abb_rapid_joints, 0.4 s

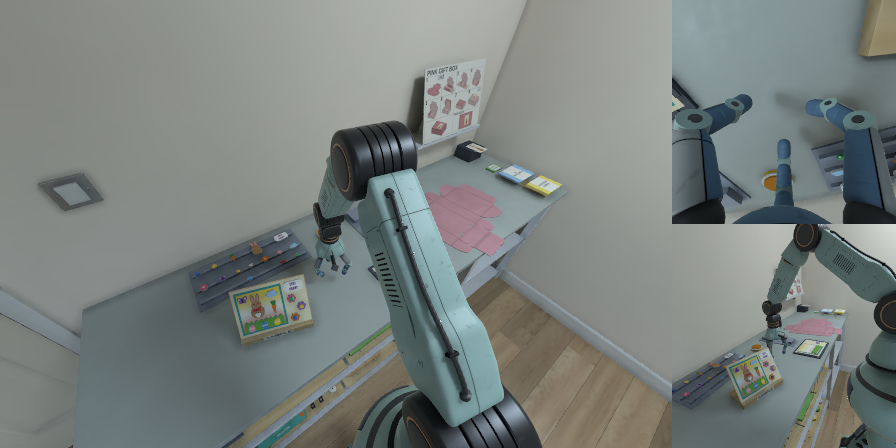R joints 13 42 101 1 32 -51, 491 -120 62, 0 -1 -100, 80 60 -1, 66, tips 0 -48 147, 31 18 146, -34 20 147. Torso joints 312. Base. Camera 38 164 769, 60 -41 -68, -56 -83 0
MoveAbsJ [13.1,42.3,100.7,1.2,32.0,-50.8], vmax, fine, tool0;
g_MoveTo 66.4;
Set_thumb [0.0,-48.4,146.6];
Set_index [31.3,18.2,146.4];
Set_middle [-33.8,19.6,146.6];
Set_torso [311.5];
Set_base [0.0,0.0,0.0];

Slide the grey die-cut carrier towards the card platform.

MoveAbsJ [2.6,48.3,86.9,0.7,39.5,-78.3], vmax, fine, tool0;
g_MoveTo 39.5;
Set_thumb [0.0,-29.2,146.7];
Set_index [21.4,12.8,146.5];
Set_middle [-24.0,13.2,146.7];
